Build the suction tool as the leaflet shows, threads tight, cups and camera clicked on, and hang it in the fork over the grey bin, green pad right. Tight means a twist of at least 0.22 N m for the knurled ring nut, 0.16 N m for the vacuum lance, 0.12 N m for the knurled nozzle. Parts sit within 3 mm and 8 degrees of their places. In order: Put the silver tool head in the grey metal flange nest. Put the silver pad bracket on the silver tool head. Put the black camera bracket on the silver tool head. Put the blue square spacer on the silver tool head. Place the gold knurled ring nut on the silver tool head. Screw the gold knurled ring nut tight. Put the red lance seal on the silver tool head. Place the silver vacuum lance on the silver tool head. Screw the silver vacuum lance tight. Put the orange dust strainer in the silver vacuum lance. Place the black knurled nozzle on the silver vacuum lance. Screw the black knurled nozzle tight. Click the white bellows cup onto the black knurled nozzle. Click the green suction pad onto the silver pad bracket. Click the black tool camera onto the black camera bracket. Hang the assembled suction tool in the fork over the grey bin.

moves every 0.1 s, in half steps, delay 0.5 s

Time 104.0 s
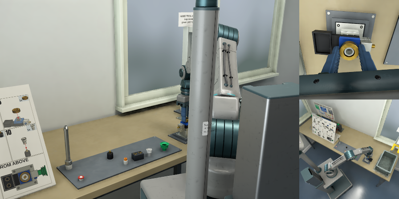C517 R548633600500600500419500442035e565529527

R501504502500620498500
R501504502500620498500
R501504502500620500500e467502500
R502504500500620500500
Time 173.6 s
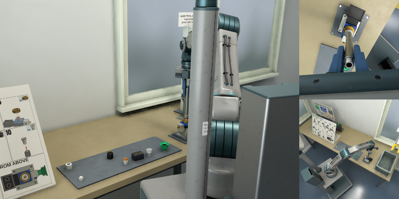C517 R548601600500600500579500439017e562519517

R500502500500616500500
R500502500500616500500
R500502500500616500500
R500502500500616500500
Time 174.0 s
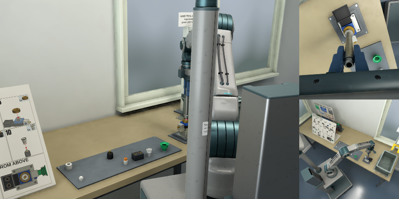C517 R548601600500600500512500401017e557518517

R500502500500616500500
R500502500500616500500
R500502500500616500500
R500502500500616500500
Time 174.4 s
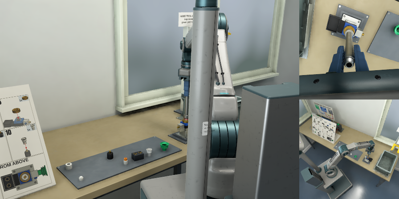C517 R548601600500600500437500423017e552518516

R500502500500616500500
R500502500500616500500
R500502500500616500500
R500502500500616498500
